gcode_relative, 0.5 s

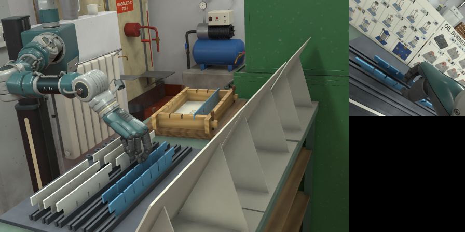R 497 -669 94, 0 2 -100, 94 -35 0, 12, tips 15 33 124, 23 60 125, 6 60 125, -10 40 66, -21 39 60. Base. Camera 719 -1637 551, -11 94 -34, 99 9 -7

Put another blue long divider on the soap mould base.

G91 G1 X-0.1 Y-0.3 Z-5.3
